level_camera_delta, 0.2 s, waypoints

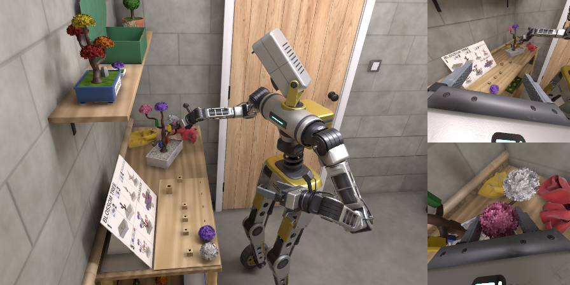R -206 866 1619, -73 58 38, 50 7 86, 69. L 210 650 797, -71 19 67, 69 31 65, 110. Base. Camera 1034, 2 51 86, 100 -3 0

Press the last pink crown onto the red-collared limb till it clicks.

R503516502496500500490 L499500500500500500500
